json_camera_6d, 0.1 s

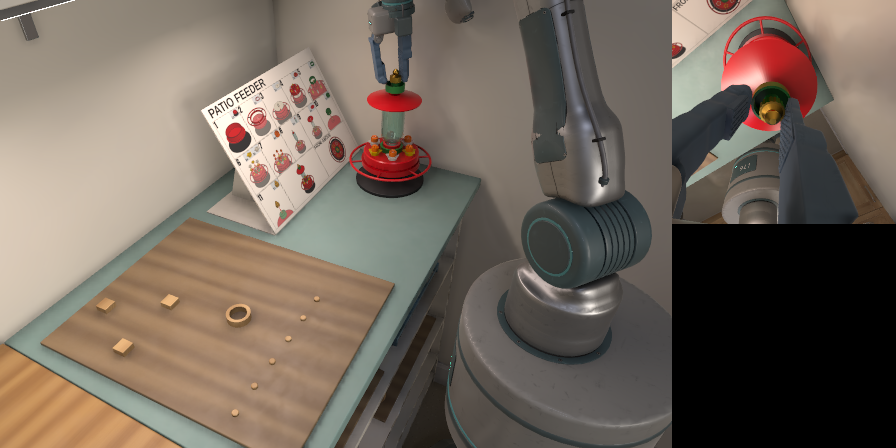R 144 -330 1123, 12 78 61, 97 -23 9, 34. Base. Camera 694, -1 -79 -61
{"arm": {"position": [0.144, -0.330, 1.123], "rotation": [-0.209, -0.585, 0.784, 0.970, -0.225, 0.090], "gripper": 0.034}, "base": [0.000, 0.000, 0.000]}

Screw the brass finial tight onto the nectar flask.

{"arm": {"position": [0.143, -0.330, 1.122], "rotation": [-0.209, -0.585, 0.783, 0.970, -0.225, 0.090], "gripper": 0.016}, "base": [0.000, 0.000, 0.000]}
